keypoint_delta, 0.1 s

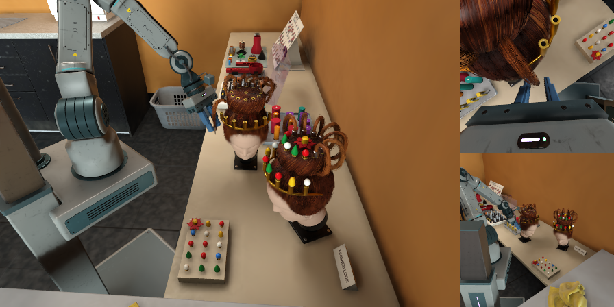R -67 525 835, 41 87 -28, -56 0 -83, 28. Base. Camera 674, -1 61 79, 100 2 0

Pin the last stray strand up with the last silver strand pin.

R500500500485500477516500523 B500500500
